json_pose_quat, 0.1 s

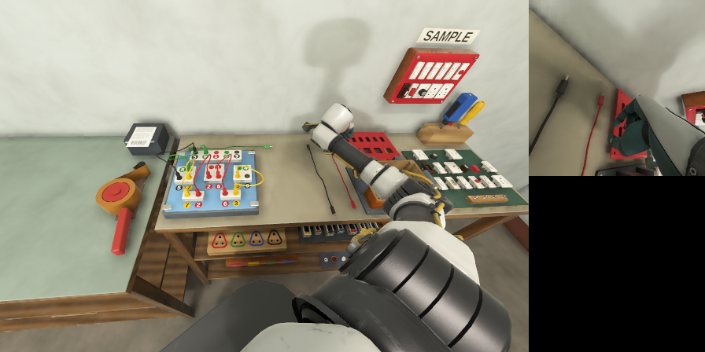R 373 -690 49, -32 -24 -91, 60 -80 0, 6, tips 15 32 124, 15 62 125, 6 44 74, -10 40 66, -21 39 60. Base. Head -38 46. Camera 94 -55 578, 48 -42 -77, -61 -79 5
{"arm": {"position": [0.373, -0.690, 0.049], "rotation": [0.066, 0.929, 0.307, -0.197], "gripper": 0.006, "thumb": [0.015, 0.032, 0.124], "index": [0.015, 0.062, 0.125], "middle": [0.006, 0.044, 0.074], "ring": [-0.010, 0.040, 0.066], "little": [-0.021, 0.039, 0.060]}, "base": [0.000, 0.000, 0.000], "head": [-0.662, 0.806]}

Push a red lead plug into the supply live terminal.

{"arm": {"position": [0.373, -0.689, 0.044]}}
